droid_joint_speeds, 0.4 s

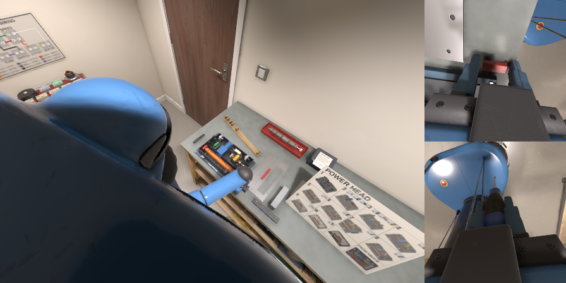R joints 4 -42 108 0 -66 1, 139 -219 797, 0 0 -100, -9 -100 0, 30. L joints -16 -7 95 0 -88 -75, 377 130 840, 0 0 -100, -100 2 0, 48. Torso joints 814. Base. Head 44 56. Camera 81 49 1728, 40 39 -83, 70 -72 0

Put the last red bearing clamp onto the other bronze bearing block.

[0.00, 0.00, 0.00, 0.00, 0.00, 0.00, 1.00, -0.01, 0.00, 0.00, 0.00, 0.00, 0.01, 0.99, 0.000, 0.000, 0.000, 0.000, 0.00, 0.00]
